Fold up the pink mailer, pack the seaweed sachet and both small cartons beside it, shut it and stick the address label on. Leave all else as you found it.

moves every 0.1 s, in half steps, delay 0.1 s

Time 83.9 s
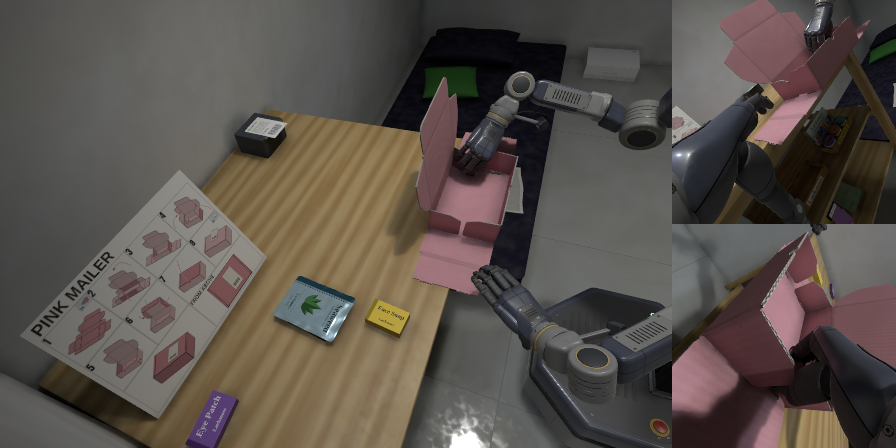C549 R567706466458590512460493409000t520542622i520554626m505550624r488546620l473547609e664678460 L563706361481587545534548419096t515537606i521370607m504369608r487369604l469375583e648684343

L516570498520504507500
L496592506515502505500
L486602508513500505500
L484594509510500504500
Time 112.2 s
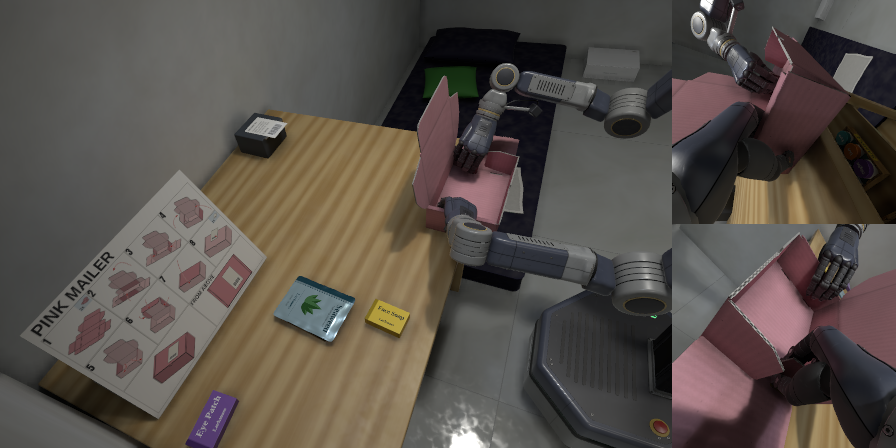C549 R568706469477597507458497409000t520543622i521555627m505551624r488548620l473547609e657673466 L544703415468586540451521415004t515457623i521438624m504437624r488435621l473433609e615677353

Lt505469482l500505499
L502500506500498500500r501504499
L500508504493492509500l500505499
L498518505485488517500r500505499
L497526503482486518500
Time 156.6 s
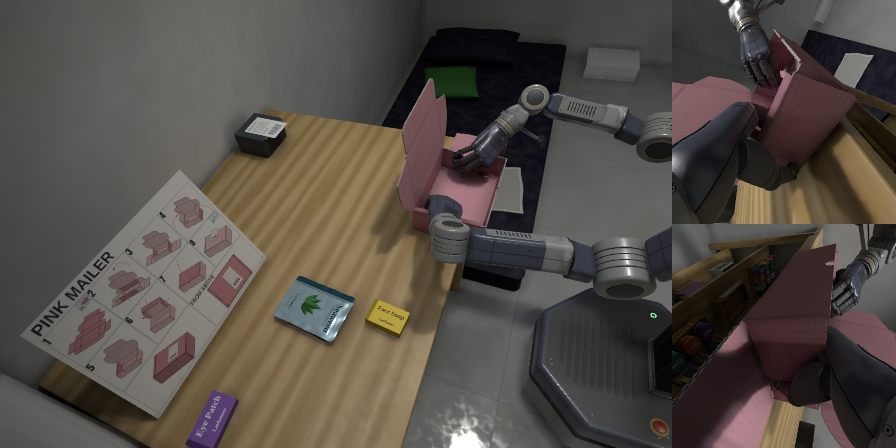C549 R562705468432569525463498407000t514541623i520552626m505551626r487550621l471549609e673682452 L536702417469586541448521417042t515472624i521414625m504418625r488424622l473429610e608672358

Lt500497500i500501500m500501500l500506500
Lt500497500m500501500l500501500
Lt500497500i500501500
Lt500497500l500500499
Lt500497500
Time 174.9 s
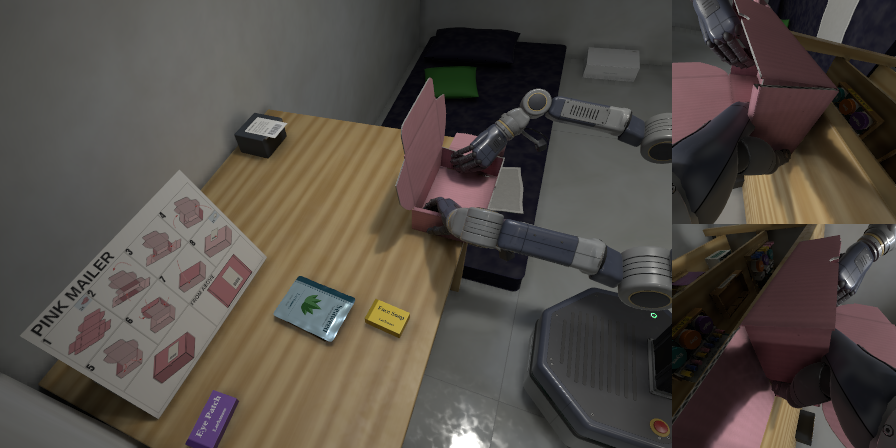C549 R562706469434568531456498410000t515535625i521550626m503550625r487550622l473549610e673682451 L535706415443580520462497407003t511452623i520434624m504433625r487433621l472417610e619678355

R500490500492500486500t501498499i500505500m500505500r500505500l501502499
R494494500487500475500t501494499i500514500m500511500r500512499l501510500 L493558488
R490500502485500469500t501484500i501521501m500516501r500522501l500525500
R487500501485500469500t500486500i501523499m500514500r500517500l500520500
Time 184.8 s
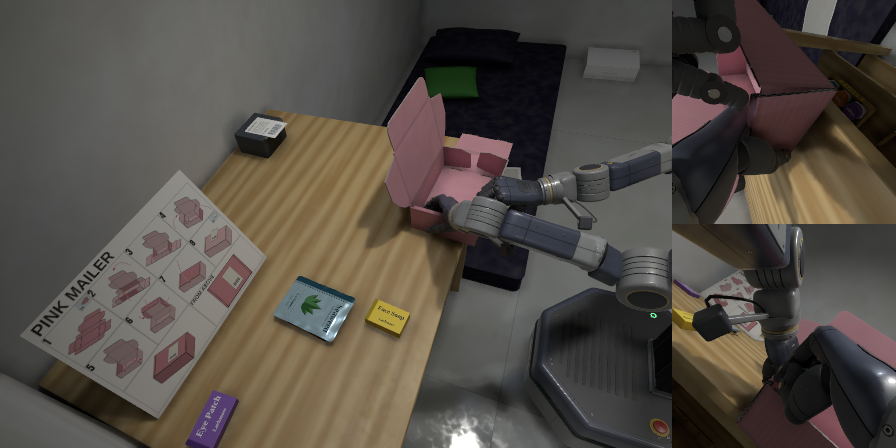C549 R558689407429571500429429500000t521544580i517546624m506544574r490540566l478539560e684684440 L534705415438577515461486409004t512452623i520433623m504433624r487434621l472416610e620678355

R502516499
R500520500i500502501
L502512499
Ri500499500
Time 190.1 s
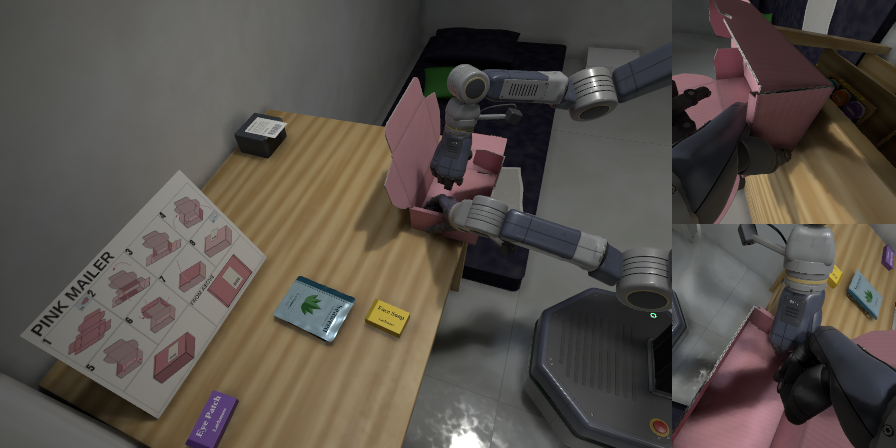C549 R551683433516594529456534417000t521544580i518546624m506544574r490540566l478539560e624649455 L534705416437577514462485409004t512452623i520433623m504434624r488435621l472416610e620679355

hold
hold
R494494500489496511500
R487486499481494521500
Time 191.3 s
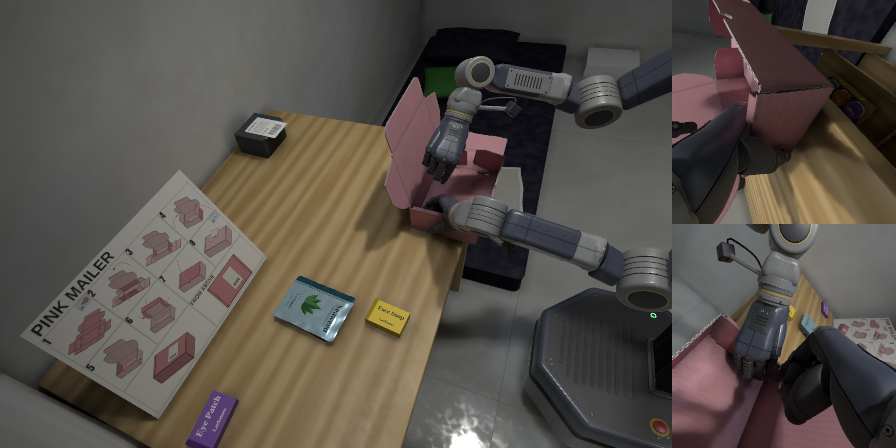C549 R541678430477597497462489408000t521544580i518546624m506544574r490540566l478539560e630656458 L534705416437577514462485409004t512452623i520433623m504434624r487435622l472416610e620679355

R458520472484494524500
R463524472486496519500
R473530477489496515500
R483530479493498509500
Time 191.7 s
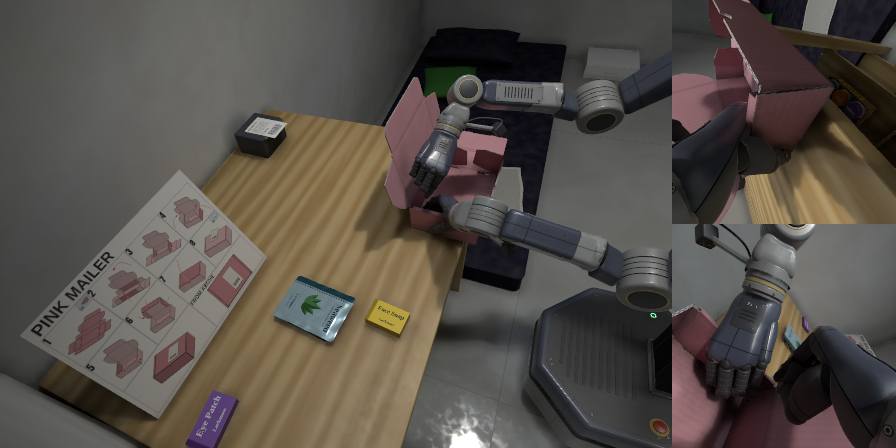C549 R532682425464592486468473409000t521544580i518546624m506544574r490540566l478539560e630657454 L534705415437577514462485409004t512452623i520433623m504434624r487435622l472416610e620679355

R493520488
R498506496
hold
R502500499
hold
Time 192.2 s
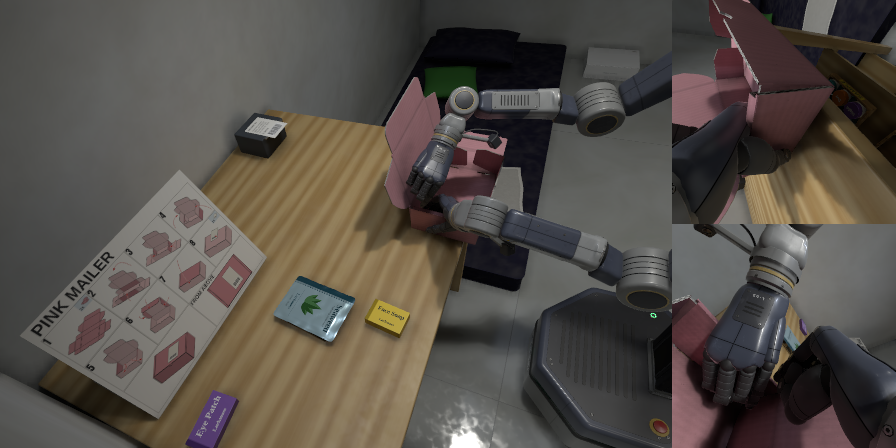C549 R529686422460590482470469410000t521544580i518546624m506544574r490540566l478539560e630657452 L534705416437577514462485409004t512452623i520433623m504434624r487435622l472416610e620679355

hold
hold
R501498497
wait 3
R501504502
R499508503
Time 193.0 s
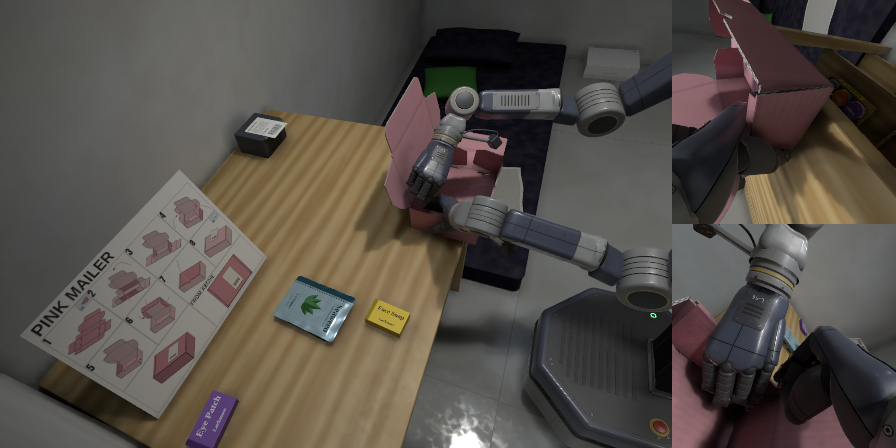C549 R529686421460590482470469410000t521544580i518546624m506544574r490540566l478539560e630657452 L534705416437577514462485409004t512452623i520433623m504434624r487435622l472416610e620679355

R499510503
R500510500
R502512499
R502514499
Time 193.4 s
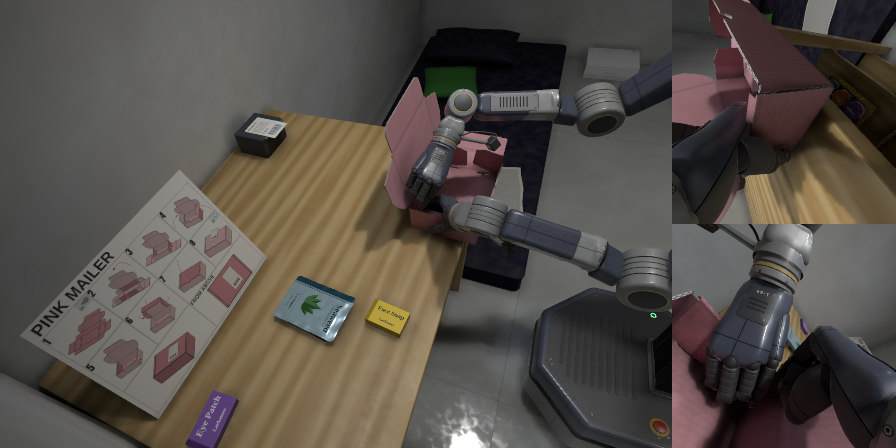C549 R529688422460590482470469410000t521544580i518546624m506544574r490540566l478539560e629657452 L534705416437577514462485409004t512452623i520433623m504434624r487435622l472416610e620679355

R502518499500498500500i499502501
R502522499
R503524501
hold
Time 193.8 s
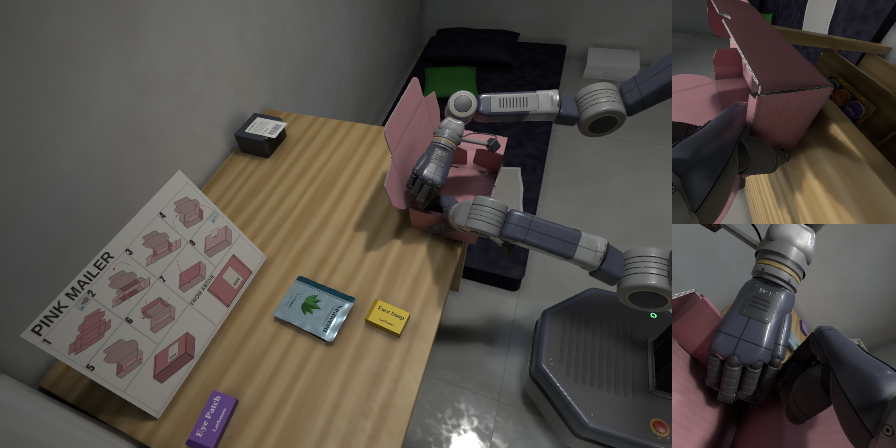C549 R529689422459589481471468410000t521544580i517547624m506544574r490540566l478539560e629657452 L534705415437576514462485409004t512452623i520433623m504434624r487435622l472416610e620678355

hold
hold
R502528499i500499500 L502514499t505465479r500502499
R502534499 L502518499
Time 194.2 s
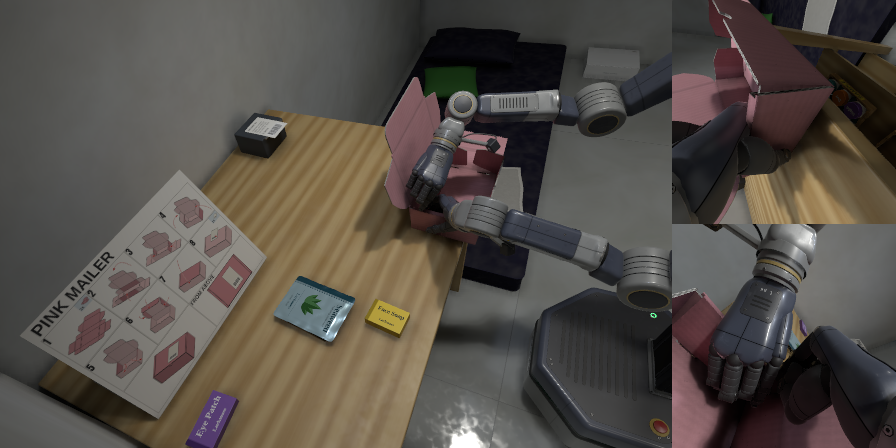C549 R529689422459589481471468410000t521544580i517548625m506544574r490540566l478539560e629657452 L534705415437577514462485409004t512452623i520433623m504434624r487435622l472416610e620678355

R503540501 L501520497
R503546503 L501522497r500505499
R503552503 L501524497
R503558503 L501528497
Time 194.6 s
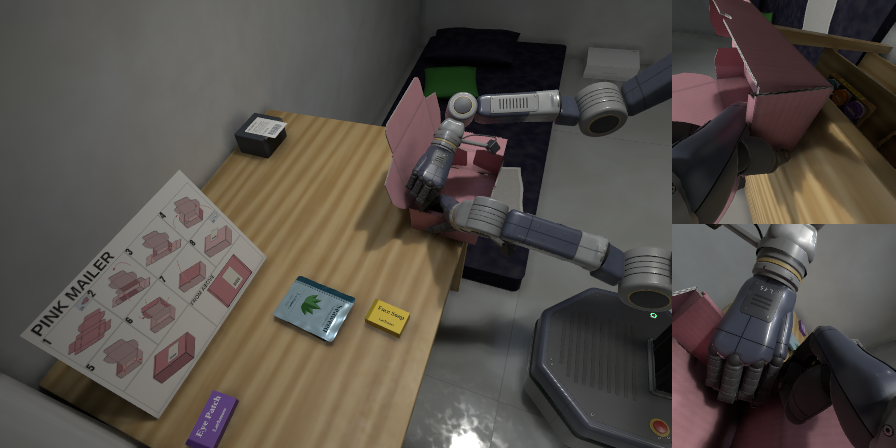C549 R529689421458589481472467410000t521544580i517549625m506544574r490540566l478539560e629657452 L534706415437576514462485409004t511452623i520433623m504433624r487434621l472416610e620678355

R503558503 L501530497i501514496r501503499
R503558503i500498499 L501532497t509465478r501502499
Ri500497499
Lr501504499
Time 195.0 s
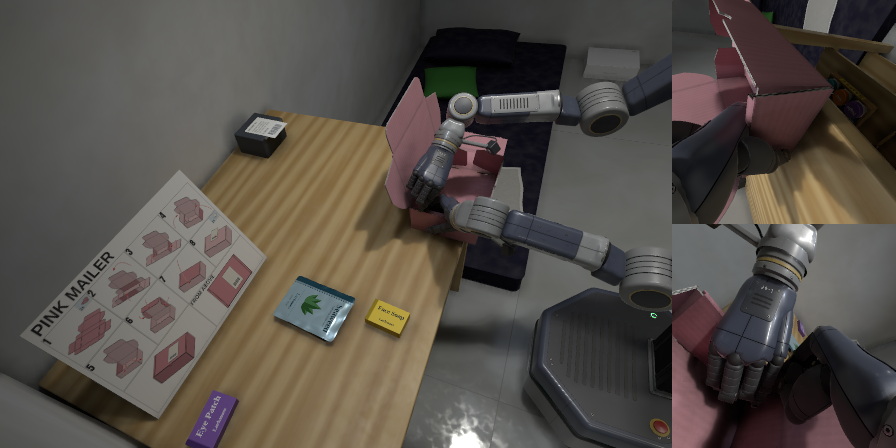C549 R529689422457588480472466410000t521544580i517549625m506544574r490540566l478539560e629657452 L534706416437576514462486408004t511452623i520433623m504434624r487434622l472416610e620678355

Ri500499500
Ri500497499
hold
hold
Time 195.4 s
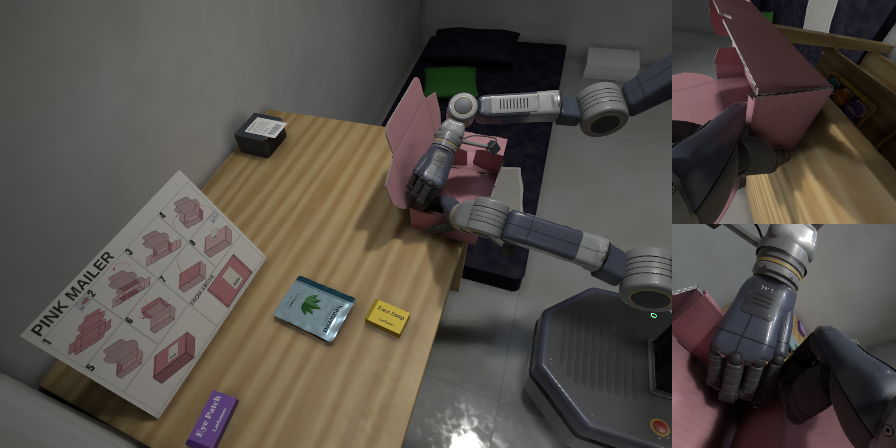C549 R529689422457588480472466410000t521544580i517550625m506544574r490540566l478539560e629657452 L534706416436576514462486408004t512452623i520433623m504434624r488434622l472416610e620678355

L501534497t507471484i501510498m501507498r500503499
Ri501495498 L501536497t506477488i501507499m500505498
Lt506481491i501504500m500504499r500502499l500499500
Lt505484493i501503500
Ri501495498 Lt505485494i501501501m500503500
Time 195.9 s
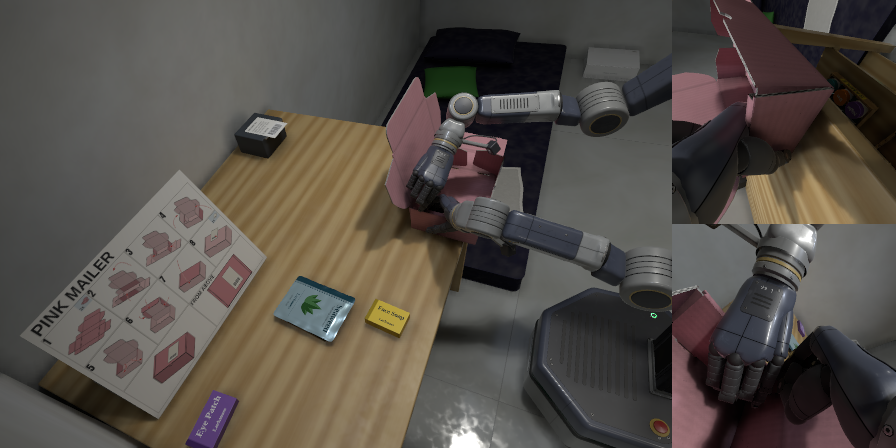C549 R529689422457588480472466410000t521544580i517549625m506544574r490540566l478539560e629657452 L534706416436576514462486408004t512453623i520434623m504434624r488435621l472416610e620678355

Ri501494498 Lt505487495i501500501m500502500l500499500
Lr500501500
Lt504488496i501499501
Ri501493498 Lt504489496l501499500
Ri501494498
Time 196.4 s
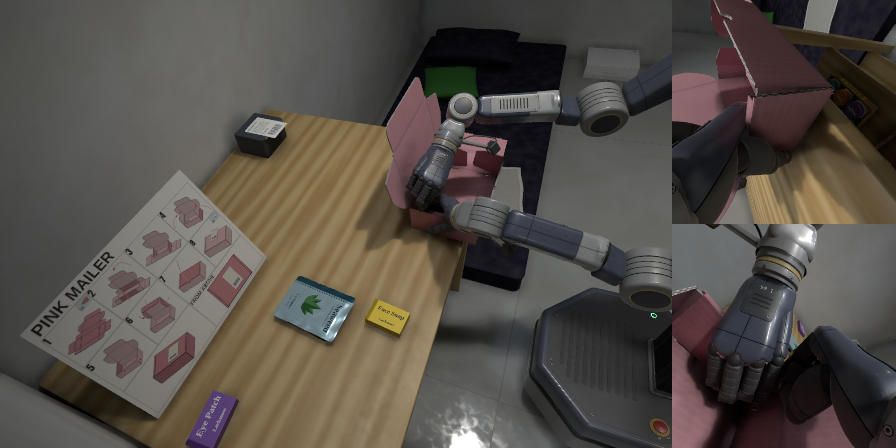C549 R529689422457588480472466410000t521544580i517549625m506544574r490540566l478539560e629657452 L534706416436576514462486408005t512454624i520434623m504434625r488434622l472415610e620678355

Ri501494498 Lt504489496i501498501
Ri501495498 Ll500499500
R503562503 Lt504490496
R504566505i501496499
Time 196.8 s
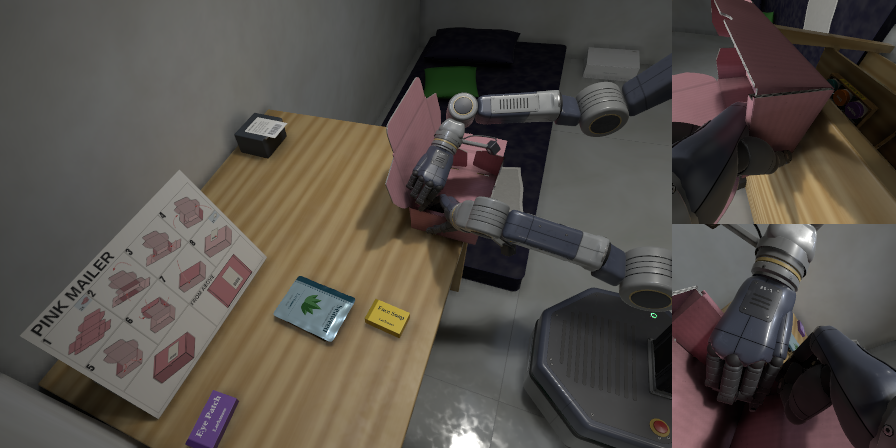C549 R529689421457588480472466410000t521544580i517547624m506544574r490540566l478539560e629657452 L534706416436576514462486408005t512454624i520434623m504434625r488435622l473413610e620679355

R504570505i500497499 Lm500501499l500499500
R504574505i500497499
R504578505
R504580505 Ll500498499
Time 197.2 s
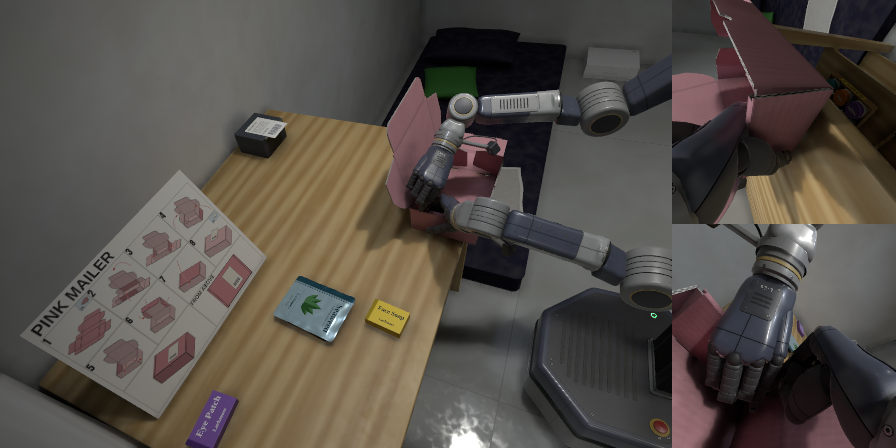C549 R529689422456588480472466410000t521544580i517548625m506544574r490540566l478539560e629657452 L534706416436576514462486409005t512454624i519434623m504433624r488435622l472412610e620678355

R504580505
Ri501495498
hold
Ri501494498
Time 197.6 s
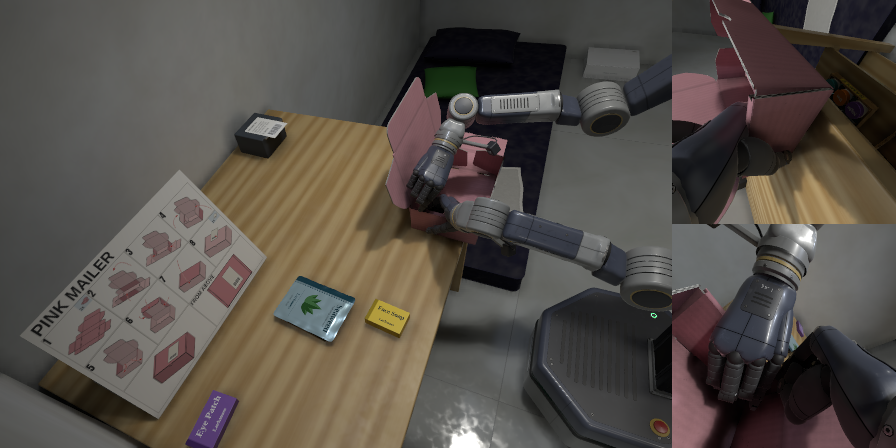C549 R529690422456588480472465410000t521544580i517550625m506544574r490540566l478539560e629657452 L534706416436576515462486409005t512454624i519434623m504433624r488435622l473413610e620678355

hold
R503580503
Ri501492497
hold
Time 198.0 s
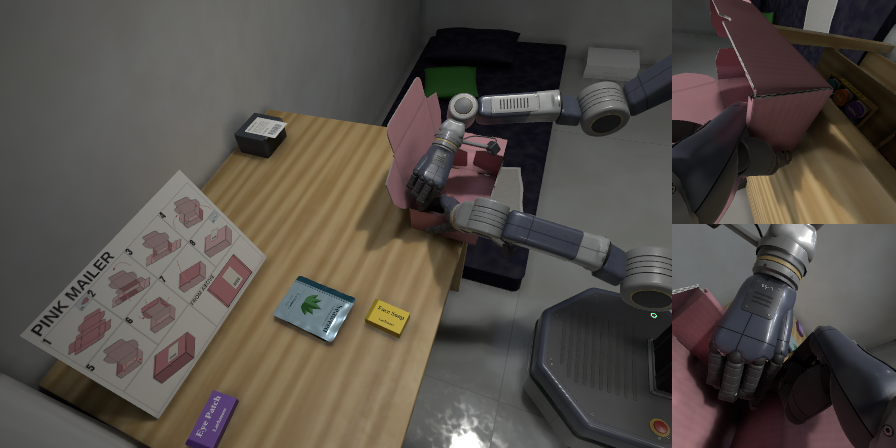C549 R529690422456587480472465410000t521544580i517550625m506544574r490540566l478539560e629657452 L534706416436576515462486409005t512454624i519434623m504433624r488435622l473413610e620678355

hold
Ri502491497 L500536496498504501500
L500536496499504503500
L498536496499502503500
Ri502490496 L498536496500502504500
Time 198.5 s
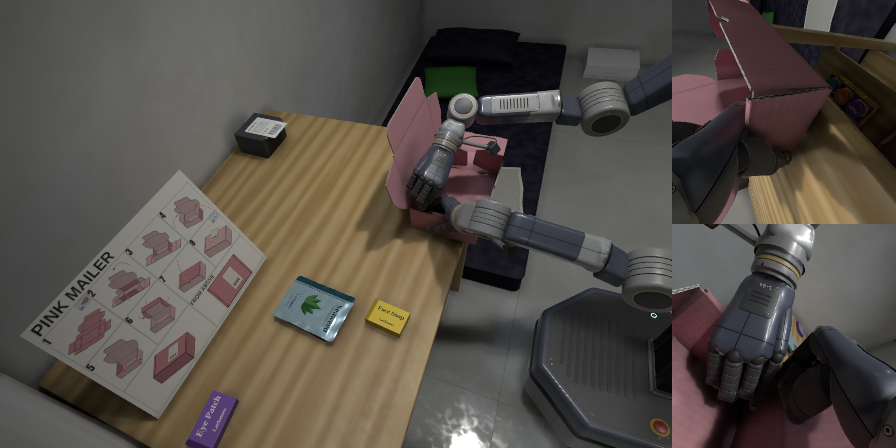C549 R529690422456587480472465410000t521544580i517550625m506544574r490540566l478539560e629657452 L534706416435574515462486409006t512455624i519434623m504433624r488435622l473413610e621679355

L498538496502502506500
L498538496503504507500
L498538496500504506500
hold
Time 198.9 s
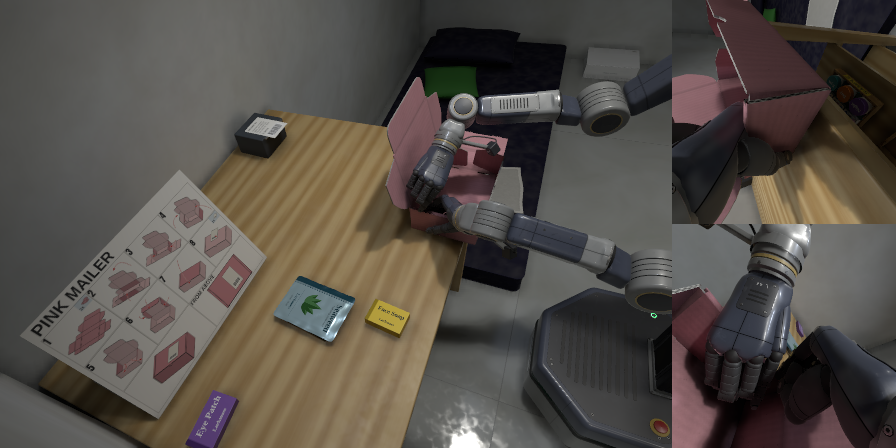C549 R529690422456587480472465410000t521544580i517550625m506544574r490540566l478539560e629657452 L534706416433572516463486408006t513455624i520434623m504434624r488435622l473413610e622679354

hold
L498538496t504480491i500503500m501504499l500497499
L498536494t506468483i500510498m501507498r500502499l500498500
Ri502488496 L498534494t508463478i500513496m501509497r500503499
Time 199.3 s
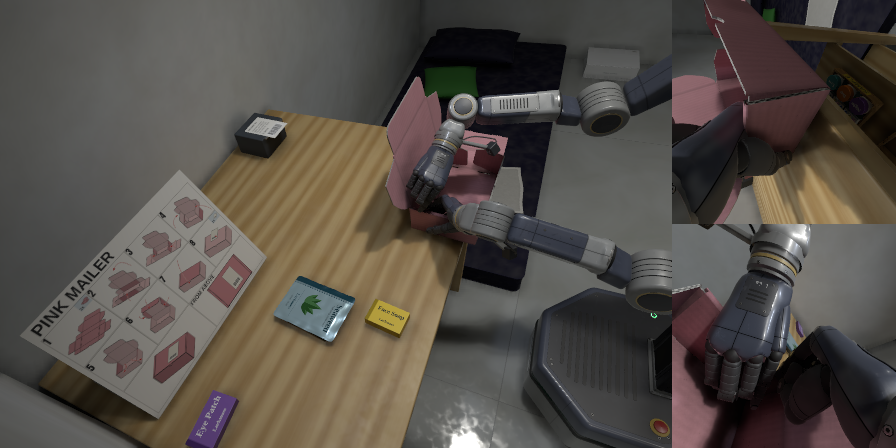C549 R529690422456587479473465410000t521544580i517551625m506544574r490540566l478539560e629657452 L534706416433572516463486408005t513454624i520434623m504434624r488435621l473413610e622679354

hold
Lr500503499l500501500
Ri502486495 L498532496
Ri502484494
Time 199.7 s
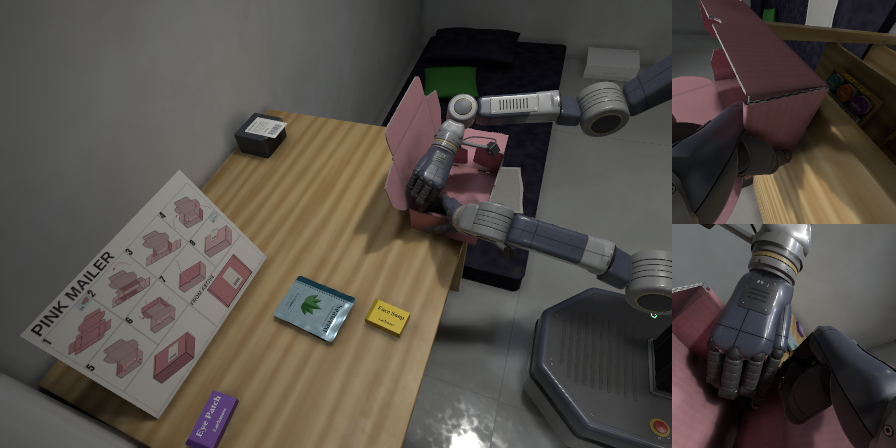C549 R529690422456587479473465410000t521544580i517552626m506544574r490540566l478539560e629657452 L534706415433572516463486408004t513453623i520434623m505434624r487436621l473412609e622679354

Ll500501500
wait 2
Ri503484494
Ll500501500
Ri503483493
hold
R504574505i503482493
R506566504i503480492 L499530498499502503500
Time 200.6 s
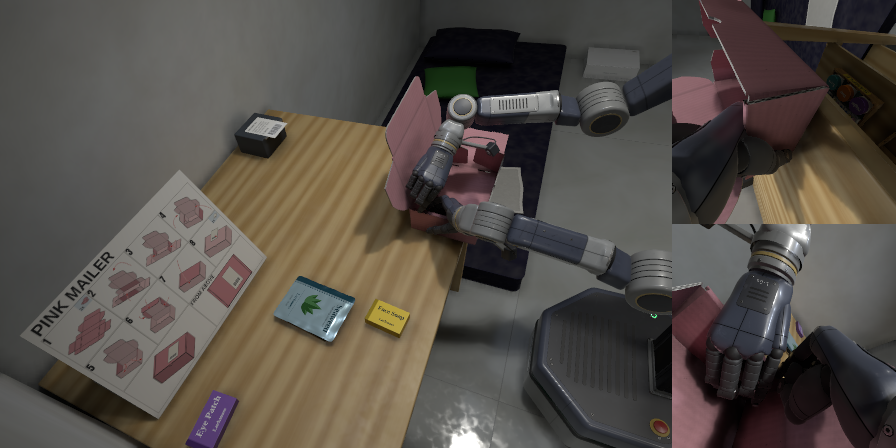C549 R528690422456587479473465411000t521544580i518551626m506544574r490540566l478539560e629657452 L534706415433572517462486408004t513453623i520434623m505434624r487436621l473415610e622679354

R507554501 L499528498498502501500
R505540502i503483493 L498526496498502501500
R506530504i503484493 L498524496500504500500
R508518503 L498520496499504498500
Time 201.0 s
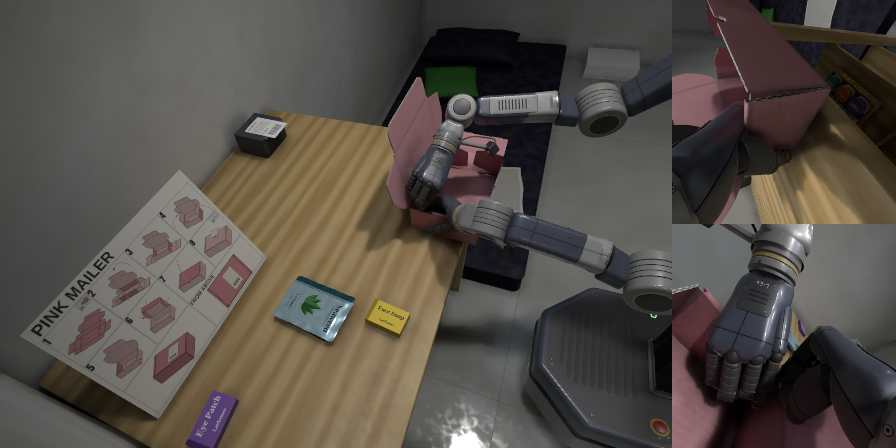C549 R528690422458588480472467410000t521544580i517546624m506544574r490540566l478539560e629657452 L534706416433573515463485408004t513453623i520434623m505434624r487435621l473415610e622680354

R507506501i503485493 L498518496
R506496500i503485493e504502509 L498516496499502498500
R506484500e504500509 L500514494498502496500
R505476502i503486493 L500512496498502496500
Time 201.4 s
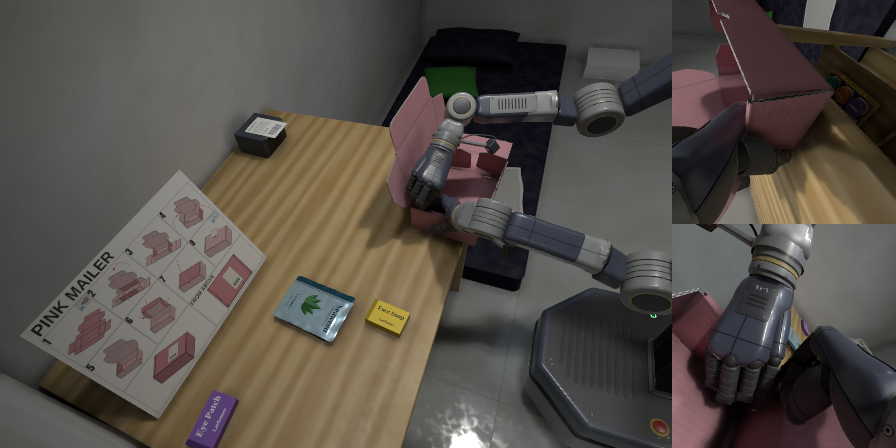C549 R529689421460590482471469409000t521543580i518543623m506544574r490540566l478539560e629657452 L534706416434574515462485409004t513453623i520434623m505434624r487435621l473415610e622680354

R503476503t500501500i502492496 L500510496498500494500
R502486499i500502501
Ri499505502
R502500499i499505502
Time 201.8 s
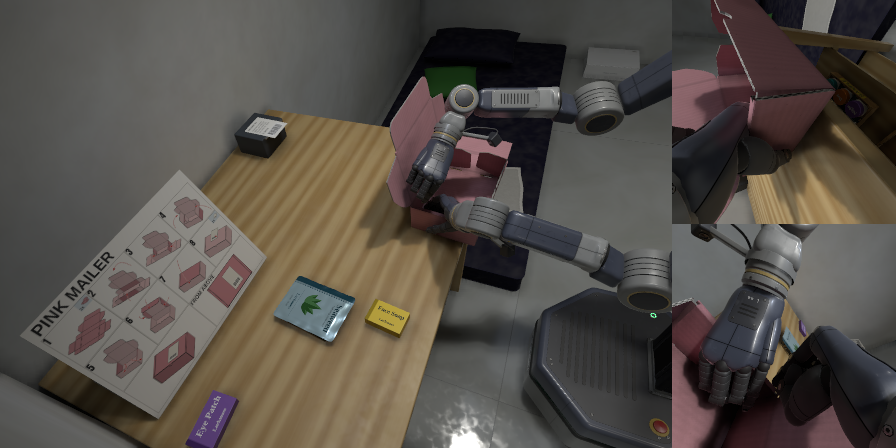C549 R529685422460590482471469409000t521543581i519540622m506544574r490540566l478539560e629657453 L534706416436575515461485409004t513452623i520434623m505434624r487435621l473415610e621679355

Ri499502501 L501510497499500498500
Ri500502501
hold
Ri500503501
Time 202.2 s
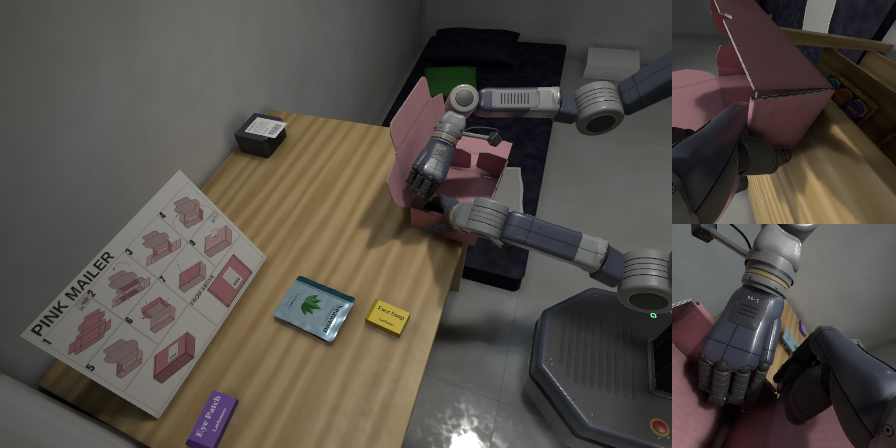C549 R529685422460590482471469409000t521544581i518545624m506544574r490540566l478539560e629657453 L534706416436575515461485409004t513452623i520434623m505434624r487435621l473415610e621679355

Ri499503501
hold
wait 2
R523476519503504497500 L501508497t504481491i500507498m500505498r500502500
R547452539505506491500 L502508499t501500500i500501500m500501500r500501500
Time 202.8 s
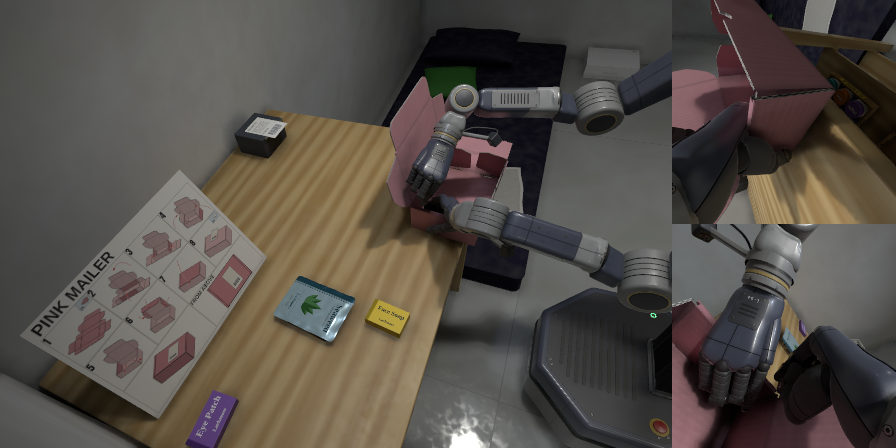C549 R529685422460590482471469409000t521544581i517548625m506544574r490540566l478539560e629657453 L534706416436575515461485409004t513452623i520434623m505434624r487435621l473415610e621679355

R561458553502508488500 L503506501t500502500i500498500m500499500r500498500l500498500
R568476559500512489500 L503504503t500502500i500497500m500497500r500497500
R573486561497514488500 L503502503t500502499i500495500m500496500r500495500l500496500
R573488561497512488500 L506500504t501509500i500492501m500495500r500496500l500496499
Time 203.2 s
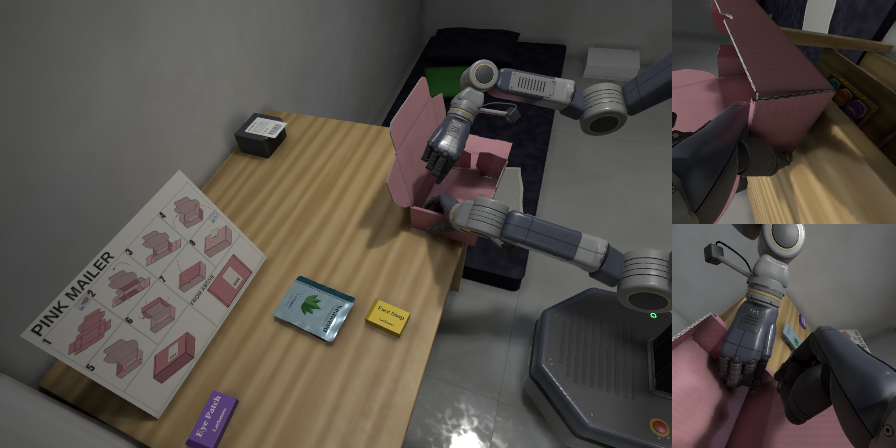C549 R541677433465593486463473411000t521544580i517548625m506544574r490540566l478539560e637663459 L534706416436575515461485409008t512456624i520433623m504432624r487433621l472413610e621679355

R572492565496514495500 L506500504t502518500i501489502m500497501r500499500l500499500
R571498568494516500500 L503500503t502517501i501488503m500501501r500502500l500501500e501498508
R571500568492516501500 L503500503t501510501i502488503m500504501
R565500564493514503500 L503502501i502489501l500502500
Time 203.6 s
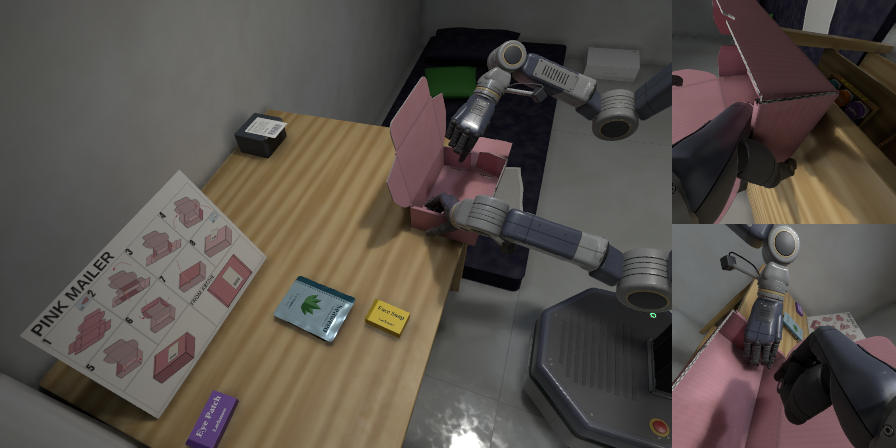C549 R557675447467593487452471417000t521544580i517548625m506544574r490540566l478539560e649670462 L535705417436576515461485409028t514471624i520426624m504428625r487430621l472411609e621679356

R540502540496508502500 Li502490500l500504500
Lt501500500i502491500l500508500
hold
Ll500508500
